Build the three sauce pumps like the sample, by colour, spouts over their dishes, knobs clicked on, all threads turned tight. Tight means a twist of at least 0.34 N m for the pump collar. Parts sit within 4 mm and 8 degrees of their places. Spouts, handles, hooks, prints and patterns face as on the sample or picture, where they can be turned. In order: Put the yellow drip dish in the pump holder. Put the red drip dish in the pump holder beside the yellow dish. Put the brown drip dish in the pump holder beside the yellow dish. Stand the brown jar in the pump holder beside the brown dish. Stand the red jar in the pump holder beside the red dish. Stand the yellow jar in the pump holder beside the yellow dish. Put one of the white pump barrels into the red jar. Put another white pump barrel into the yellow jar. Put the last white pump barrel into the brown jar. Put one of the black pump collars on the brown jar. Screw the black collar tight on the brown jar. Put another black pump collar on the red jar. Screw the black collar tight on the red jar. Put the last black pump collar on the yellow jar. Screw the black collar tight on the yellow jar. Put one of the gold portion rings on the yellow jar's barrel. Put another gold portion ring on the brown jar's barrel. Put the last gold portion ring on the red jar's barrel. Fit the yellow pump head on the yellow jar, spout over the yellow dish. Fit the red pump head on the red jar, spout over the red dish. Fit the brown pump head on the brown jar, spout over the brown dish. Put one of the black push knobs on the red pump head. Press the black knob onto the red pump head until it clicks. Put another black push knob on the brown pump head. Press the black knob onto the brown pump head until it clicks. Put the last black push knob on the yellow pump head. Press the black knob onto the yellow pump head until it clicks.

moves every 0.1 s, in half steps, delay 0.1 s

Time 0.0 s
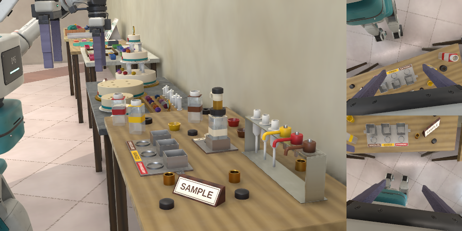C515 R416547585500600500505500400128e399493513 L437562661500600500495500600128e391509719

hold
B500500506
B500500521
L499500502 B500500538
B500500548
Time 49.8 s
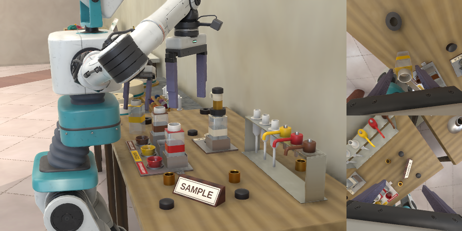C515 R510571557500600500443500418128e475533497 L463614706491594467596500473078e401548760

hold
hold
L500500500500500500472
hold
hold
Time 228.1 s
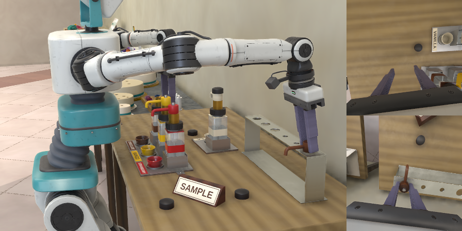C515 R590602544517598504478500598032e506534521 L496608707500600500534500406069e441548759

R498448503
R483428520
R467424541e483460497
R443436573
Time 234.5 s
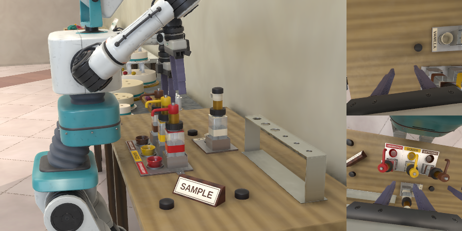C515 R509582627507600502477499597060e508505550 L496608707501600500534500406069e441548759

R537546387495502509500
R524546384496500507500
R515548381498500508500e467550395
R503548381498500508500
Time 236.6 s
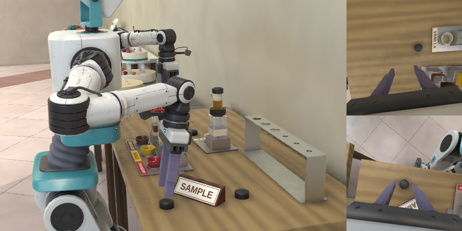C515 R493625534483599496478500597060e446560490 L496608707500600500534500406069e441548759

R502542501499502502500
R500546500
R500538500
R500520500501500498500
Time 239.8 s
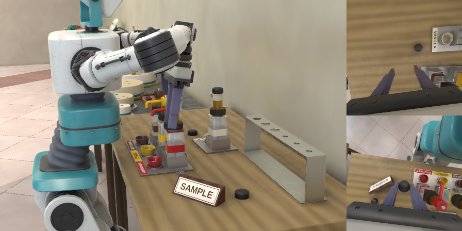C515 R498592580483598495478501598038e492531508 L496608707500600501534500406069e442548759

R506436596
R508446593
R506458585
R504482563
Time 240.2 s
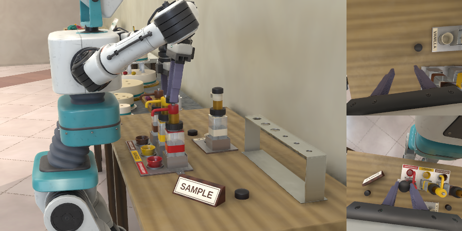C515 R499578601483598495478501598038e504516527 L496608708500600501534500406069e442548759

R504502537
R502508515
R501504505
hold
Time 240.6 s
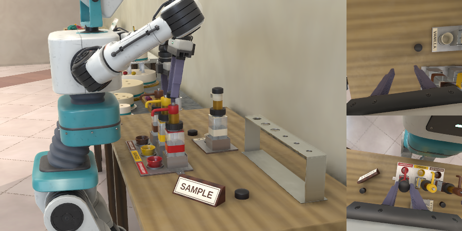C515 R500578609483598496478500598038e507513536 L496608707500600500534500406069e441548759

hold
R499516497
R499530497
R501526498
R500518500
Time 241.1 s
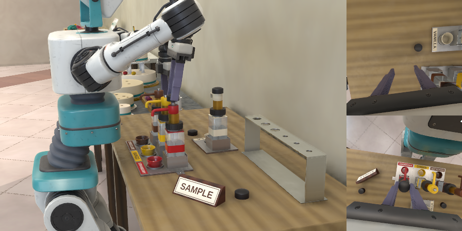C515 R500581609483598496478500598038e508515536 L496608707500600500534500406069e441548759

R500512500
R500510500
hold
hold
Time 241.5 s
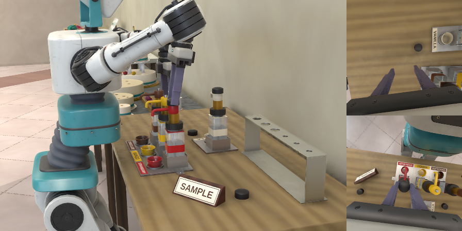C515 R500584609483598496478500598038e509516536 L496608707501600500534500406069e441548759

R500510500
R500514500e498498499
R500516500
hold
hold
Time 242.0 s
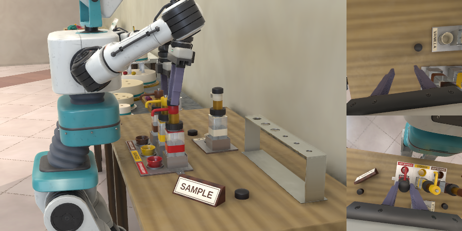C515 R500584609483598496478500598038e508515536 L496608707501600500534500406069e441548759

R501518498
R501522498
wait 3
R501522498
R501524498
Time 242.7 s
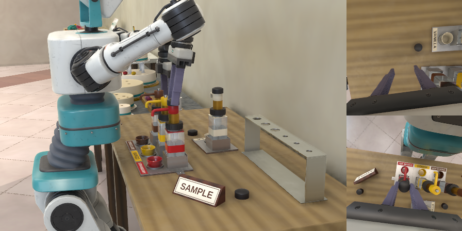C515 R500584609483598496478500598038e508515536 L495608707501600500534500406069e441548759

hold
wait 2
R501514498
R499508497500500500515
R499506497
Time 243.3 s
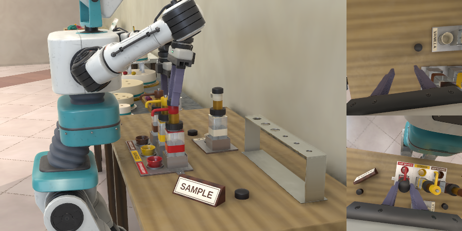C515 R500584609483598496478500598038e508516536 L496608707501600500534500406069e441548759

hold
R500504500
R500498500499500497500
R502484501502500489500
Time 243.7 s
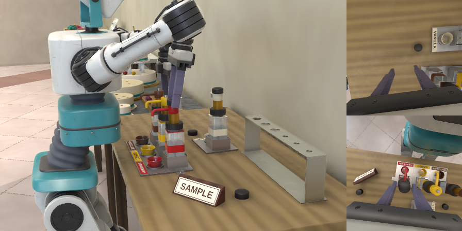C515 R500585608483598496478500598053e508516536 L496608707500600500534500406069e441548759

R502470501505500480500
R502468501506500478500
R502472501504500481500
R502484501502500489500
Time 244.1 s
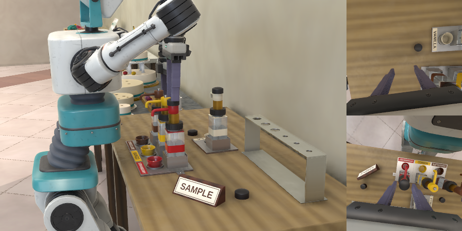C515 R500579609497600500478500598053e505512534 L496608707500600500534500406069e441548759

hold
hold
R501502498500500500463
hold
hold
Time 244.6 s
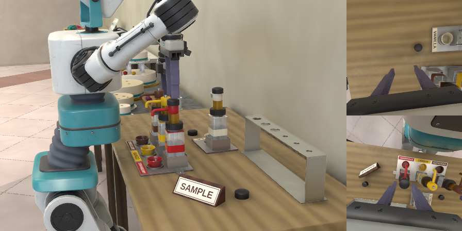C515 R500578609500600500478500598053e504510534 L496608707500600500534500406069e441548759

hold
hold
hold
hold
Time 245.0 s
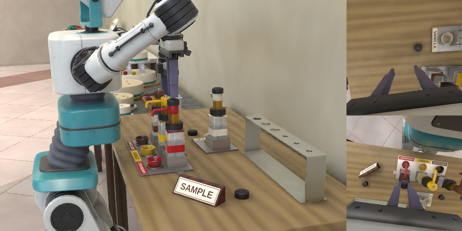C515 R500578609500600500478500598016e504510534 L496608707500600500534500406069e441548759

hold
R500502500
R500510500
R500520500
R499524502
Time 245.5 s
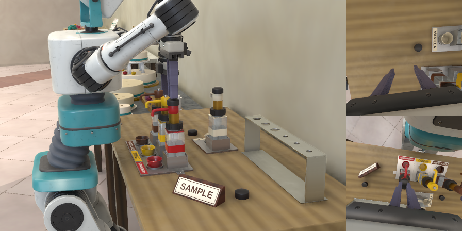C515 R500580608500600500478500598016e504511534 L496608707500600500534500406069e441548759

R497526501
R498534499
R498540499
R498540499
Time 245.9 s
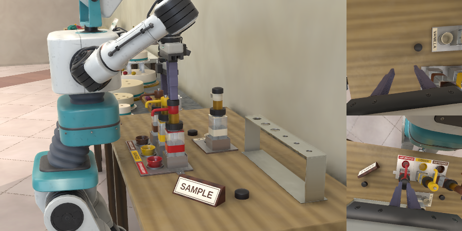C515 R500580609502600500479500598016e504511533 L495608707501600500534500406069e441548759

R498540499
L503500502499500502500
hold
L503500499
R500536500 L507502497
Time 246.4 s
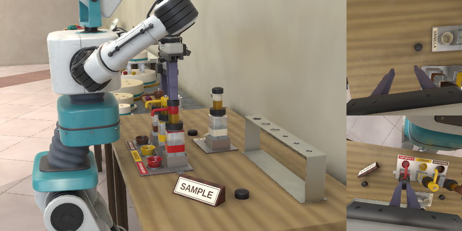C515 R500580609502600500479500598016e504511533 L495608708500600500534500406069e441548759

R500514500 L522510490500502500500
R502494492498498503540 L539520481500506500500
R510486459501498503540 L556532468500510500500
R518488422e464526420 L571540459500512500500
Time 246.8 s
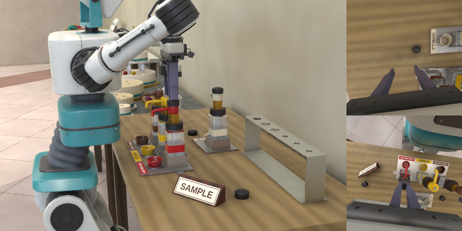C515 R501580608500600499478501598016e504512533 L500611705500600500532500405069e446549758

R526518401 L574546453500512500500
R531546397498500499528 L567550461501510498492
R534560399 L546546474501506498500
R541562403 L524536487499504497500
